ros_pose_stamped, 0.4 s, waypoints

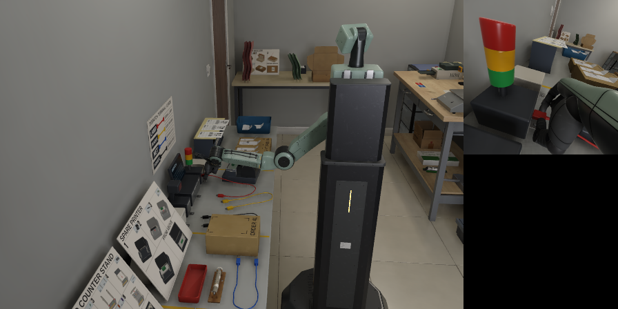R 222 733 31, 5 38 -92, 100 -6 3, 4, tips 20 40 128, 25 71 131, 8 54 76, -14 51 67. Base. Camera -1764 241 1059, 90 15 -40, 16 -99 -3
pose: {position: {x: 0.2220, y: 0.7331, z: 0.0310}, orientation: {x: -0.712, y: -0.675, z: -0.153, w: 0.121}}
gripper: {position: 0.0038}
thumb: {thumb_x: 0.0198, thumb_y: 0.0397, thumb_z: 0.1280}
index: {index_x: 0.0249, index_y: 0.0707, index_z: 0.1312}
middle: {middle_x: 0.0081, middle_y: 0.0544, middle_z: 0.0757}
ring: {ring_x: -0.0137, ring_y: 0.0513, ring_z: 0.0670}
base: {forward: 0.0000, left: 0.0000, turn_left: 0.000}

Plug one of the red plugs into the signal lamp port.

pose: {position: {x: 0.2205, y: 0.7412, z: 0.0318}, orientation: {x: -0.710, y: -0.676, z: -0.154, w: 0.122}}
gripper: {position: 0.0005}
thumb: {thumb_x: 0.0261, thumb_y: 0.0606, thumb_z: 0.1171}
index: {index_x: 0.0282, index_y: 0.0503, index_z: 0.1176}
middle: {middle_x: 0.0082, middle_y: 0.0536, middle_z: 0.0764}
ring: {ring_x: -0.0137, ring_y: 0.0514, ring_z: 0.0669}
base: {forward: 0.0000, left: 0.0000, turn_left: 0.001}
